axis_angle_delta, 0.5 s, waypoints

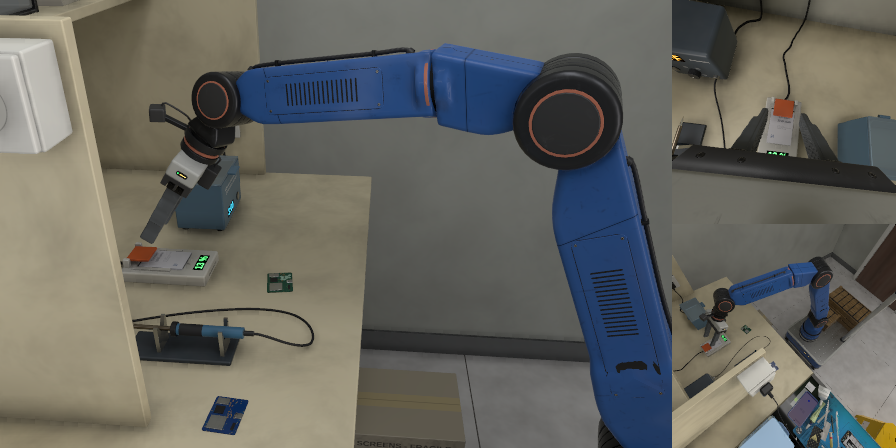R 1087 -289 96, 54 -1 -84, -1 -100 0, 58. Camera 706 577 588, 7 -87 -48, -100 -8 1

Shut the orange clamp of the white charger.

position: -2.3 0.0 2.6; rotation: -0.09 1.00 0.04 0.8; gripper: 8.6
